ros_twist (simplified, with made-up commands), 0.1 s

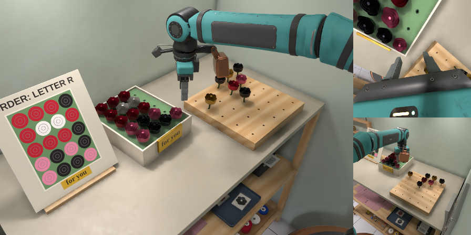R 707 151 948, -1 0 -100, 81 -59 -1, 56. Camera 71 706 1515, 60 -50 -63, -63 -77 1

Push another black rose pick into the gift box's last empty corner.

twist: {linear: {x: 0.043, y: -0.225, z: 0.005}, angular: {x: -0.03, y: 0.04, z: -0.04}}
gripper: {position: 0.056}
